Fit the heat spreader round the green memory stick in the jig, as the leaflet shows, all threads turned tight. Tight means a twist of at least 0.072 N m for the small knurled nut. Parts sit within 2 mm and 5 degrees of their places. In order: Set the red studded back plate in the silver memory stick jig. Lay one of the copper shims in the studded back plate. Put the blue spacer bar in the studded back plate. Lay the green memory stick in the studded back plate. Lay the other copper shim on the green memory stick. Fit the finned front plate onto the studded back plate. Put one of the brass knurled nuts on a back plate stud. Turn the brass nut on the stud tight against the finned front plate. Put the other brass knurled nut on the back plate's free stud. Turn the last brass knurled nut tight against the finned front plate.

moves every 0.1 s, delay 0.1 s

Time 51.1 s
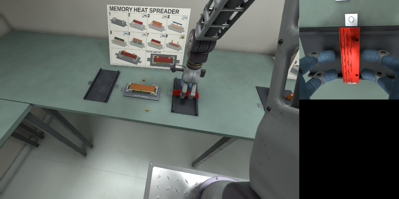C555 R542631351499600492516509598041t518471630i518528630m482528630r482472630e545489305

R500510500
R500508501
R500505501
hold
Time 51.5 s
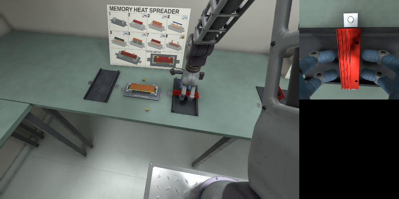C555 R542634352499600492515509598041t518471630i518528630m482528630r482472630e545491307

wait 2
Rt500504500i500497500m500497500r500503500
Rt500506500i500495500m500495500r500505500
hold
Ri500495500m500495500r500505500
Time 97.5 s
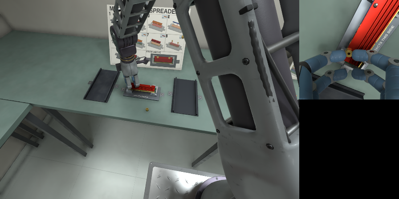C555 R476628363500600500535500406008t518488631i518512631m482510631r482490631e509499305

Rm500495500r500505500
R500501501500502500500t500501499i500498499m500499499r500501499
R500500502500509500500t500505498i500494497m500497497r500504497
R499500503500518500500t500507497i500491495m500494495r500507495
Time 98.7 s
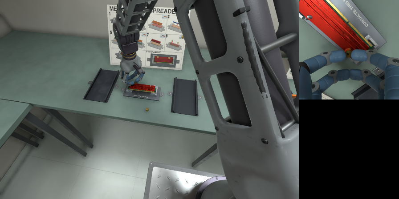C555 R478628369500600500409500459008t518488631i518511631m482506629r482494629e511501308

R508500502500556500500
R508500500500556499500
R508500498500556499500
R508500497500555500500
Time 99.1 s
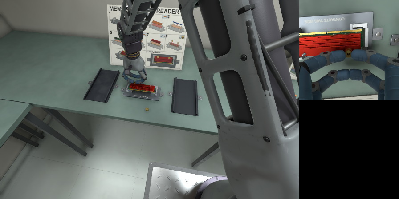C555 R481628369500600500405500531008t518488631i518511631m482506629r482494629e512501308

R507500496500552500500
R505500495500547500500
R503500496500536500500
R502500497500525500500
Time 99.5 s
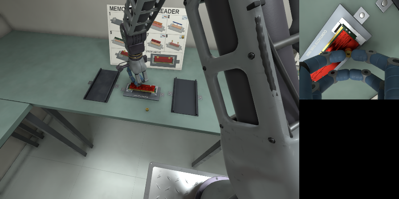C555 R484628367500600500450500587008t518488631i518511631m482506629r482494629e513499307

R501500499500513500500
hold
R500500500
hold
Rt500505497i500492496m500495497r500505497
R500500501500498500500t500502499i500497499m500498499r500502499
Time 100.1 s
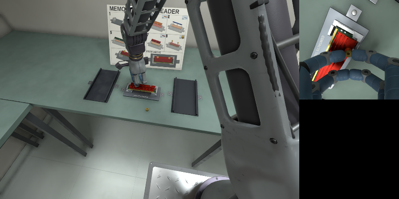C555 R484628366500600500465500594008t518487631i518511631m482506629r482494629e514498307

R499500501500493500500t500499500i500501500m500501500r500499500
R498500503500481500500
R497500504500469500500t500498500i500502500m500501500r500499500
R496500505500457500500i500502500m500501500r500499500
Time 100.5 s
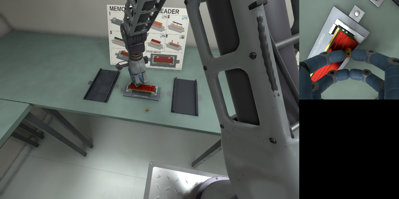C555 R484628367500600500452500588009t518487631i518511631m482507630r482493630e513499307

R494500504500448500500t500497500i500503500m500505500r500495500
R492501503500444500500t500497499i500504499m500508500r500492500
R491500503500443500500t500498499
R491500501500443500500t500500499m500505501r500495501
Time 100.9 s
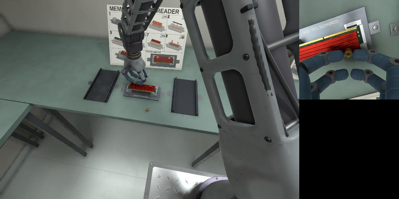C555 R481628369500600500406500533014t518484631i518514631m482511630r482489630e512500308

R492500498500445501500t500501500
R493500497500453501500
R495500498500463500500
R497500499500479500500
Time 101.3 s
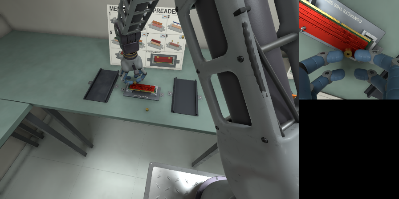C555 R478628368499600500410499456017t518484630i518516630m482516631r482485631e511501308

R499500499500493500500
hold
hold
Rt500502500i500498500m500498500r500502500
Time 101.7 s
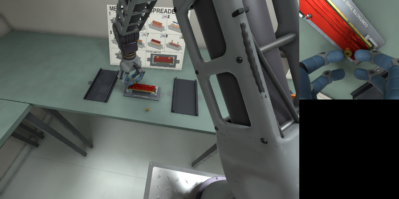C555 R477628368500600500420500439016t518484630i518516630m482516631r482485631e510501307

Rt500505500i500495500m500495500r500505500
R501500501
Rt500504500i500495500m500495500r500505500
Rt500498500i500495500m500495500r500505500
Ri500499500m500495500r500505500
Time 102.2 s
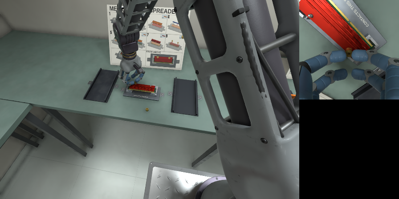C555 R477628368500600500420500440008t518488631i518512631m482510631r482490631e510501308

Rm500495500r500505500
Rt500503499i500496498m500497498r500503498
Rt500509496i500488493m500490493r500510493
Rt500514492i500480487m500483487r500517486
Rt500514490i500478484m500481485r500519485
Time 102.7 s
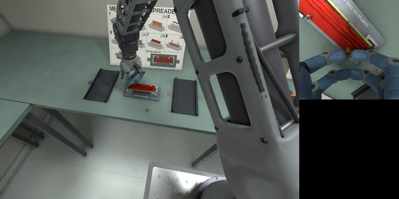C555 R477628368500600500420500440007t518488630i518511631m482506629r482494629e510501308

Rt501515490i500476484m500481486r500520486
hold
hold
Ri500476483
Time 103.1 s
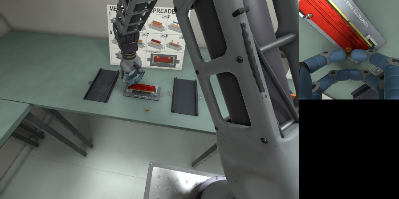C555 R477628368500600500420500440007t519488631i518511631m482505629r482495629e510501308

R500501500
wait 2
R500501500500501500500
R501501500500509500500
R503501501500519500500
R505501502500532500500
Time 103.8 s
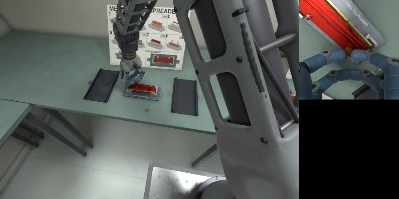C555 R478628368500600500415500447007t519488631i518511631m482505629r482495629e510501308

R507501502500543500500
R507501501500547500500
R507501500500547500500
R507501499500547500500
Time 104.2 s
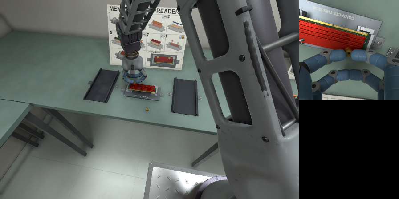C555 R480628369500600500400500498007t519488631i518511631m482505629r482495629e512501308

R507501497500548499500
R506501496500548499500
R505501495500547500500
R504501495500547500500
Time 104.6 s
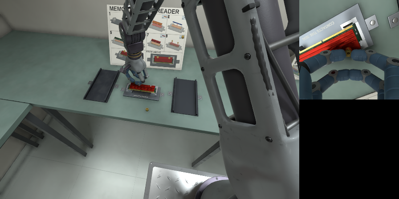C555 R483628368500600500423500564007t519488631i518511631m482505629r482495629e513500308

R504501494500547500500i501476483m500481487
R502501493500547500500i501476483
R501501493500546499500t499516489i501476483
R501501495500537499500i502476483
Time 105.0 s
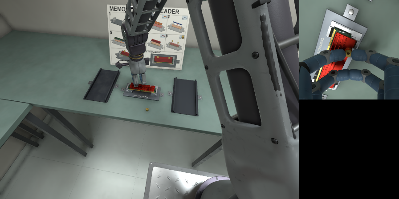C555 R485628366499600500482500598008t519487631i518511631m482505629r482495629e514498306

R500501496500525500500i502476483
R500501498500513500500i502476483
Ri502476483
Ri502476483
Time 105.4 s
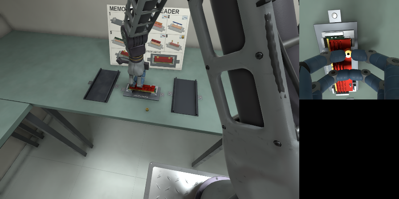C555 R485628364500600500522500598007t518488631i518511632m482505629r482495629e514497305

Ri502476483
R501501500500502500500i502476483
R500501499500511500500i502476483
R500501497500521500500i502477483
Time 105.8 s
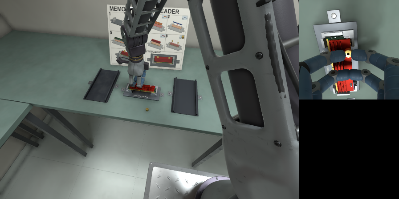C555 R485628364500600500523500597007t518488631i518511632m482505629r482495629e514497305

R499501496500525500500i502477483
R499501497500524499500i502477483
R499501498500515499500i502477483
R499501500500506500500i502477483
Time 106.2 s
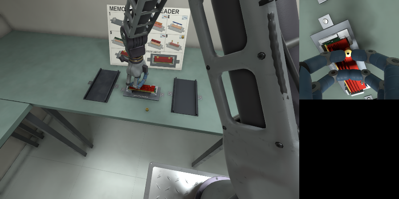C555 R484628362500600500553500584007t518487631i518511632m482505629r482495629e514497305

Ri502476483
Ri502477483
Rt500513492i501481488m500485491r500515490
Rt500504497i501493496m500494497r500506497
